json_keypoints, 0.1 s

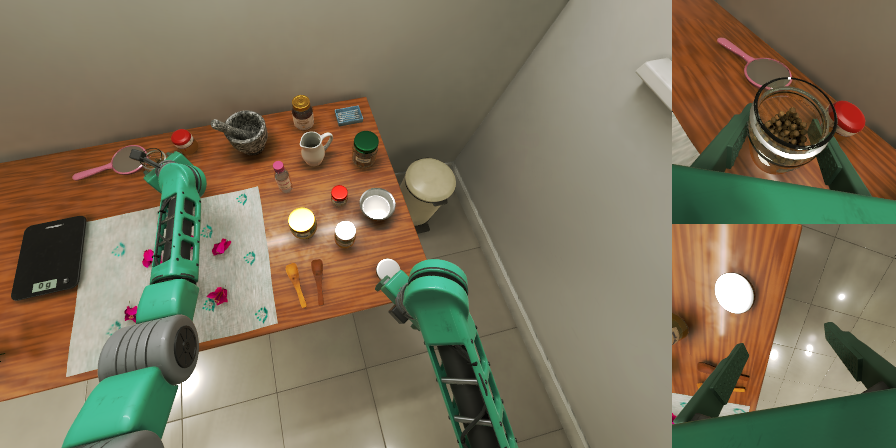R 296 -147 99, 0 1 -100, -75 -66 -1, 104. L 715 514 71, 55 67 -50, 77 -64 0, 70. Base. Camera 256 -2 731, 36 -1 -93, -3 -100 0
{"right": {"points": [295.7, -148.2, 218.7, 342.4, -105.9, 99.2, 249.5, -188.0, 98.1]}, "left": {"points": [648.8, 434.1, 131.2, 749.8, 485.6, 71.5, 680.3, 542.9, 71.2]}, "base": [0.0, 0.0, 0.000]}

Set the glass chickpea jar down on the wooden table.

{"right": {"points": [295.5, -147.7, 218.5, 342.0, -105.4, 99.0, 249.1, -187.5, 98.0]}, "left": {"points": [647.7, 434.3, 108.4, 745.1, 488.5, 48.3, 683.0, 540.1, 48.4]}, "base": [-0.1, 0.2, 0.000]}
